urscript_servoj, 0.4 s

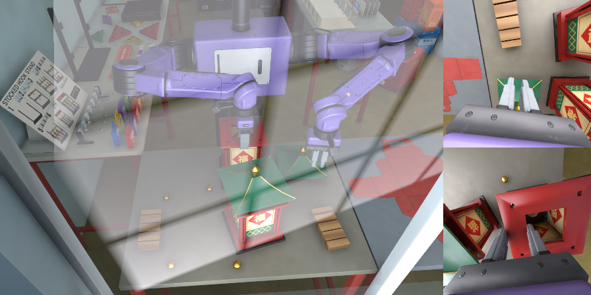R joints 107 26 82 117 -46 -100 29, 365 -15 219, -1 0 -100, -100 -1 1, 41. L joints 121 55 56 118 -52 -90 -108, 446 219 182, 0 0 -100, -18 -98 0, 16. Torso joints 774. Base. Camera 1175 -92 971, -72 0 -69, 4 100 -4
servoj([1.8602, 0.4541, 1.4294, 2.0461, -0.8015, -1.7413, 0.5105]) # right
rq_move(143) # right
servoj([2.1103, 0.9661, 0.9725, 2.0542, -0.9105, -1.5635, -1.8902]) # left
rq_move(212) # left
set_torso([0.774])
set_base([0.000, 0.000, 0.0000])

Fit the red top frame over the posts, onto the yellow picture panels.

servoj([1.8435, 0.4518, 1.4162, 2.0466, -0.8299, -1.7245, 0.5051]) # right
rq_move(171) # right
